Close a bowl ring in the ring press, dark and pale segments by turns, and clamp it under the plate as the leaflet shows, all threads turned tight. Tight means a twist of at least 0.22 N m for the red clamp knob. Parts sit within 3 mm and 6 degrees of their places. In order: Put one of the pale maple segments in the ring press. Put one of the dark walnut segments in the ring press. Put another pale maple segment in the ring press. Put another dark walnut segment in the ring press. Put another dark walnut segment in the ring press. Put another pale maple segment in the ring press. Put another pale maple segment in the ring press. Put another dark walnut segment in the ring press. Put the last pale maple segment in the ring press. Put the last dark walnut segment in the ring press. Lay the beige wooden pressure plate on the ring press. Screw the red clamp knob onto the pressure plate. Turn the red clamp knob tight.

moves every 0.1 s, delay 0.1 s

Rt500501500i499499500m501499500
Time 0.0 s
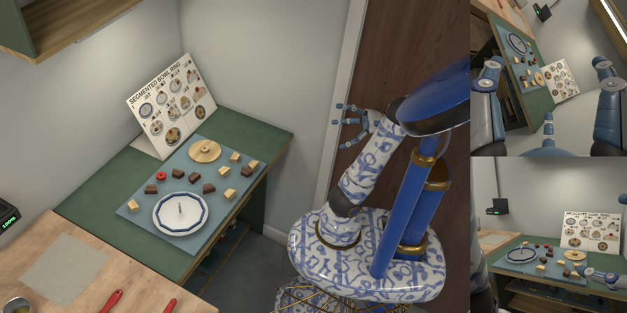C545 R597767558401512495490456589142t500418647i571541647m429541647e626711505

Ri496498501m504498501
Rt500514504i483490505m517490505
Rt500515504i483490505m517490505
Rt500513504i483490504m517490504
Rt500509501i483490502m517490502
Rt500506500i483490501m517490501
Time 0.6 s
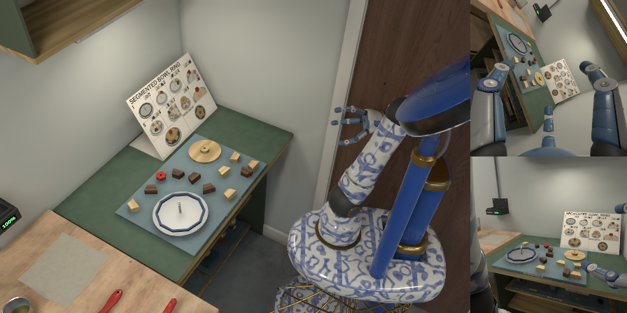C545 R597767558401512495490456589111t500433651i554531652m446531652e626711505

Rt500505500i483490500m517490500
Rt500507499i483490498m517490498
Rt500509499i487492498m513492498
Rt500510498i490494497m510494497
Rt500511498i493496497m507496497
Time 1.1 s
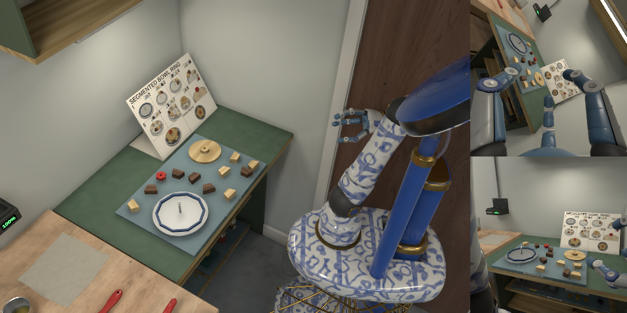C545 R597767558401512495490456589065t500444650i529516651m471516651e626711505

Rt500511497i494497497m506497497
Ri496498497m504498497
B503500500
B512498500
B524497500
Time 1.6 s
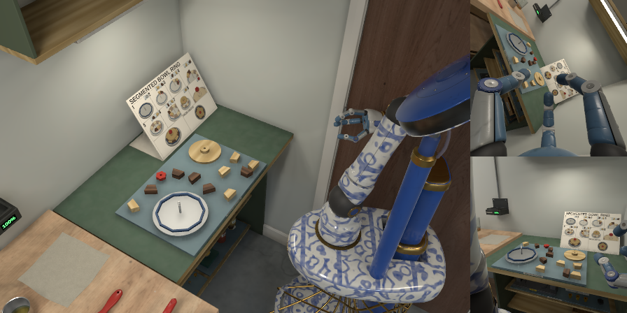C545 R597767558401512495490456589043t500458647i520512647m480512647e625711505

B534496501
B541495501
B546494500
B546494500
B543495501
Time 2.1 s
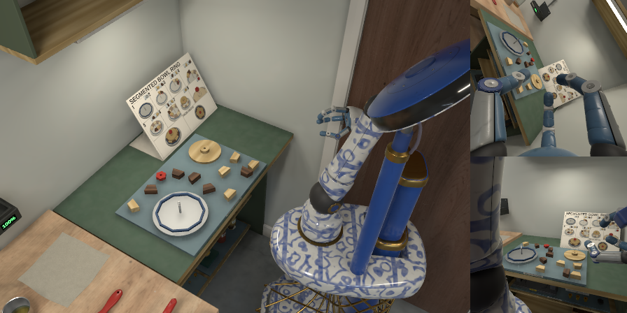C545 R580767562401512495490456589043t500458647i520511647m480511647e608711510

B536495501
B527496500
B515498500
hold
hold
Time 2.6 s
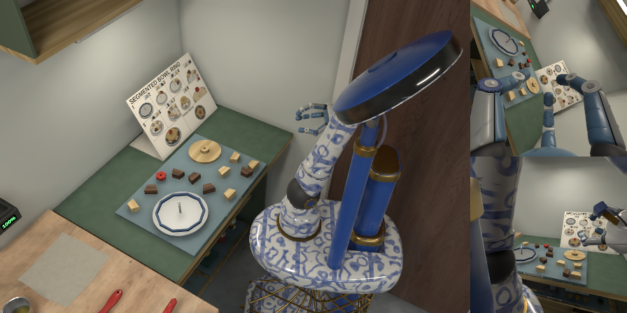C545 R563767567401512495490456589043t500458647i520511647m480511647e592711514

hold
hold
hold
hold
hold
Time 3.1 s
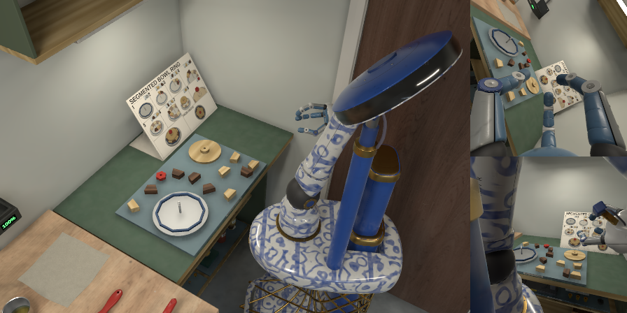C545 R563767566401512495490456589043t500458647i520511647m480511647e592711514

hold
R499501500499500499500
R497503500496500498500
R494506501491499497500
R492510501486499495500
R489514501482498492500
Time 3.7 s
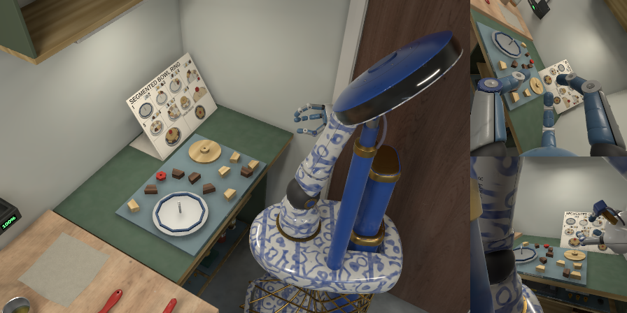C545 R562769566401515493488464593043t500458647i520511647m480511647e591711514

R487517500479499489500
R485520500476499487500
R484522500472500485500
R483524499470502482500
R483526498469503479500
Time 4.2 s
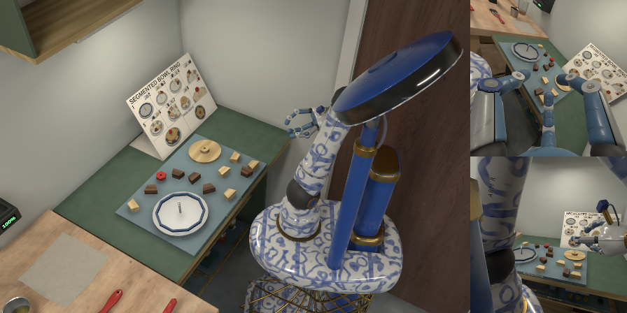C545 R555780566407530481484510598043t500458647i520511647m480512647e588711518

R483528497468505476500e481497511
R484530498468507473500
R484530497469509470500
R486529496470511468500
R488529497473514466500
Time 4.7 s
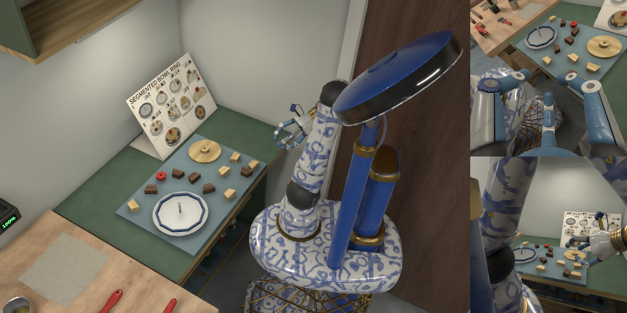C545 R547796564424555466513564576043t500458647i520512647m480512647e580710524

R490528499477516465500e477498504
R491526500480519465500e475497503
R491524501484521465500
R491522503489522466500
R491520505493523467500
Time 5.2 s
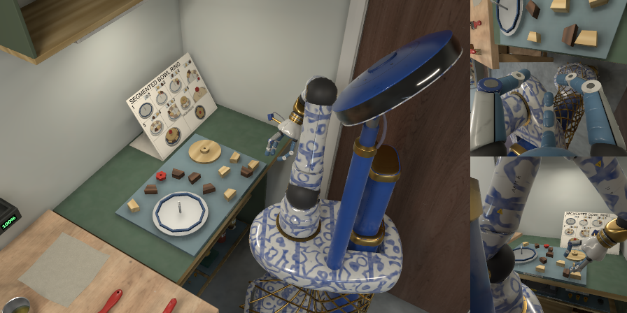C545 R542811564454579460572560536043t500458647i520512647m480512647e569709526

R491517507496524469500
R491514509500525472500e479498495
R490512510503525475500e479498493
R488509510506524479500e482498492
R487507510508523482500
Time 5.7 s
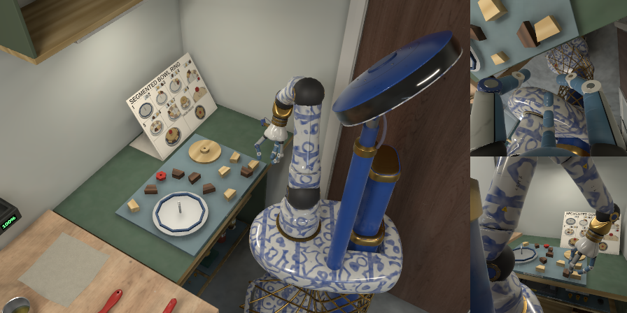C545 R538820568483594471599517495043t500458647i520512647m480512647e559709525

R487505510509522485500
R486504510509520489500
R486502509509518492500
R486501508509517494500
R487500507508515495500
